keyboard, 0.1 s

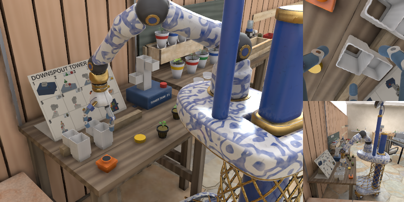R -197 600 1005, 0 100 0, -72 0 70, 100, tips 0 -58 147, 50 29 147, -50 29 147. Base. Camera 710, 0 45 90, 100 0 0

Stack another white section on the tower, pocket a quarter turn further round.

> a1 f8 w1 q1 x13 thumb 0 6 0 index -4 -3 0 middle 4 -3 0
